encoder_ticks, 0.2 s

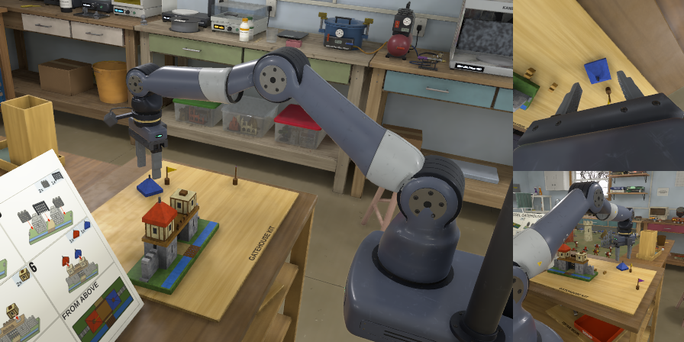R joints 4 67 30 0 83 -64, 713 -43 75, 0 0 -100, 86 -50 0, 67. Torso joints 487. Base. Camera 119 879 622, 29 -85 -45, -93 -35 7
2091,2812,2390,2048,2991,1325,67,487,0,0,2048

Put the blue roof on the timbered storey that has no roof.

2091,2818,2402,2048,2973,1325,67,487,0,0,2048
